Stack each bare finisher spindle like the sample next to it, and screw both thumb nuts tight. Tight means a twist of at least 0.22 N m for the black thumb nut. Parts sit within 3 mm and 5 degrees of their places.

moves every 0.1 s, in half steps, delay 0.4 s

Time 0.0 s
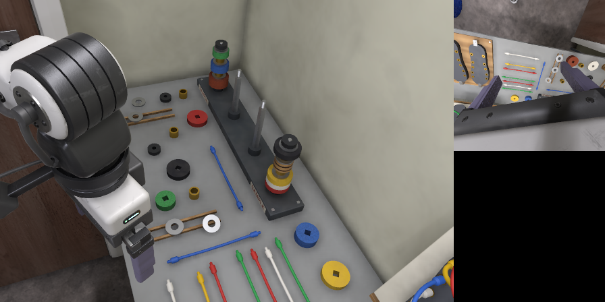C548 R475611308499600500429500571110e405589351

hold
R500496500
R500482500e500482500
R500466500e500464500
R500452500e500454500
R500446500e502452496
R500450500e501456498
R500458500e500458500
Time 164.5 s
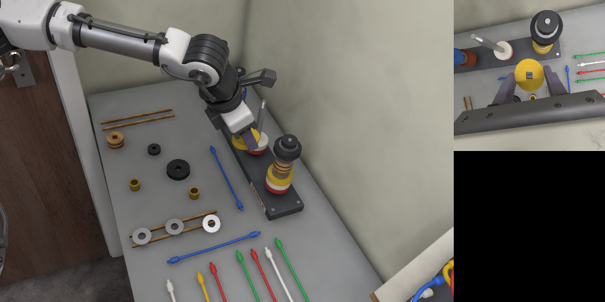C548 R522646391538591518543499410052e410589389

R511496529501494498500
R507500514
R502500505
hold
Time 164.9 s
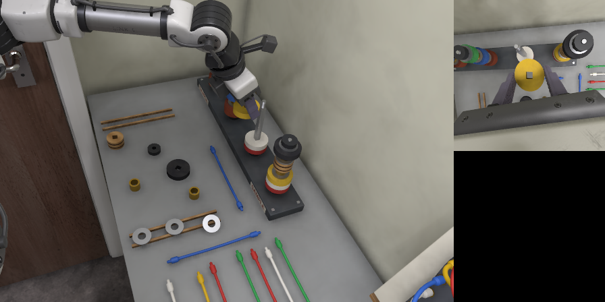C548 R523640406536591521552499414052e412589389

hold
R514500508
R530502517500498500500
R536504522
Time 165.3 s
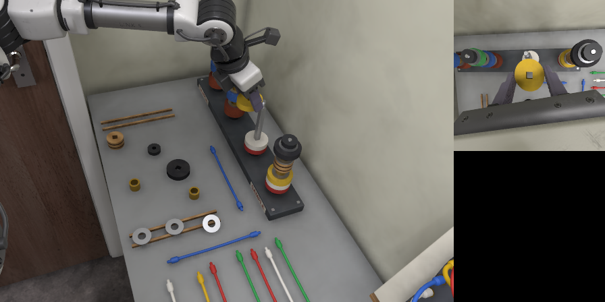C548 R525640410536590522554499416052e413588389

R532504521502498501500
R525502517
R519502512500498500500
R509506508
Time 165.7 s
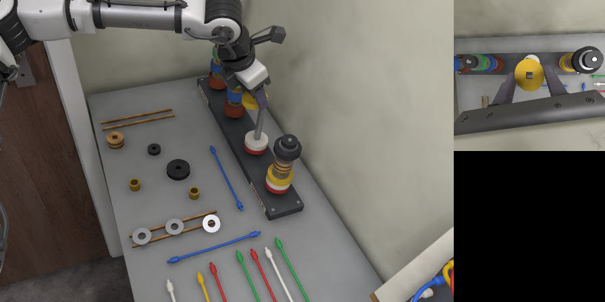C548 R529640413536591523555499416052e417589390

R503508503e504498500
R500512500e498498499
R501516498
R500522500
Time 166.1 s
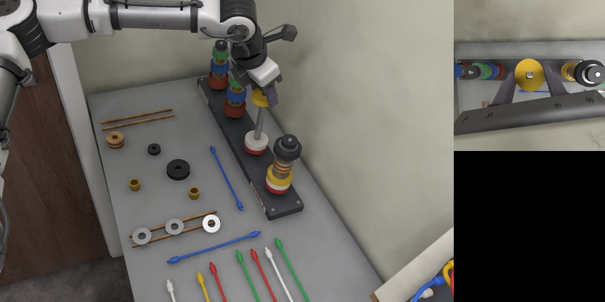C548 R534641416535591523556500417052e423590391

R500524500
R500520500
R500518500
R500518500
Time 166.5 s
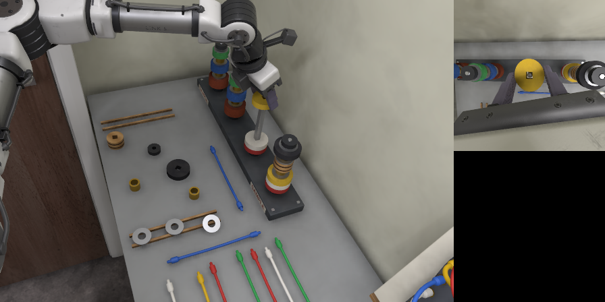C548 R534643416535591523556500417052e423591391

R500522500
R500546500e503514503
R502572501499498502505e502526505
R500572500e504530506
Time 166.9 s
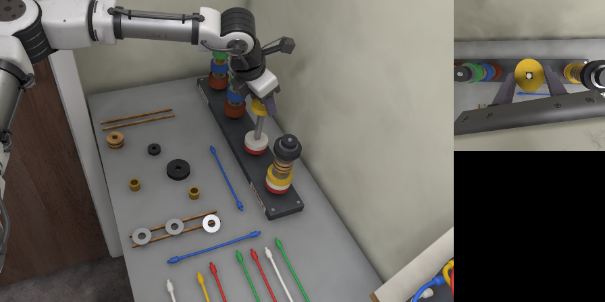C548 R534648416535591523555500417052e423593392

R499570502e499536506
R499568502e502534505
R500564500500500500490e500534504
R500544500e501520503
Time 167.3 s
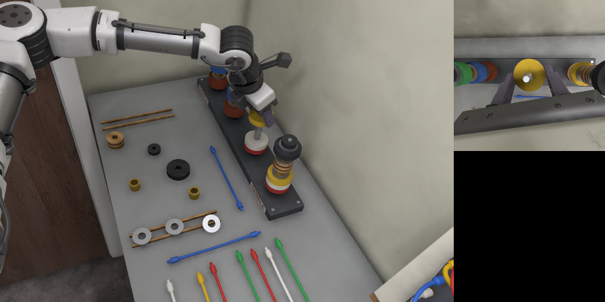C548 R534658416535591523556500417056e423596392

R499520502500500500516
hold
hold
hold
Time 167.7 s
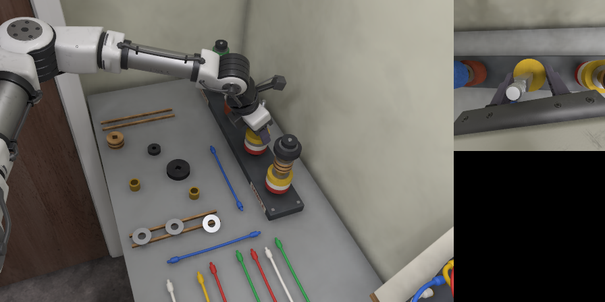C548 R534672416535591523556500417057e424604393

hold
hold
hold
hold
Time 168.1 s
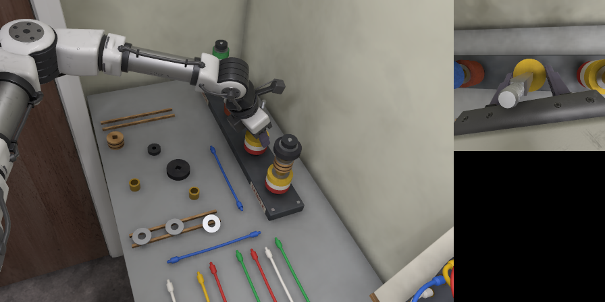C548 R534673416535591523555500417059e424605394

R477494483
R455488467500498500486
R451486463503484499500
R458492466503470499500
R463496471501464498500e485474494
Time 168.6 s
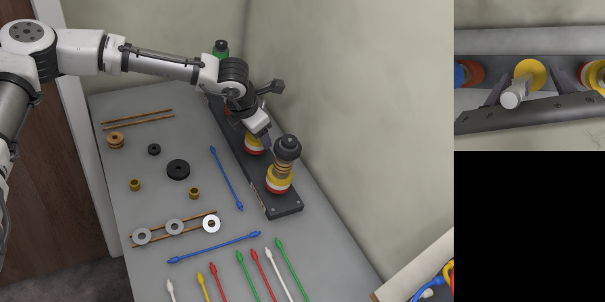C548 R533673416535591523556500417072e424605394

R463498469500462500500
R462498468500462500500
R462500466501462498500
R464502467501460498500
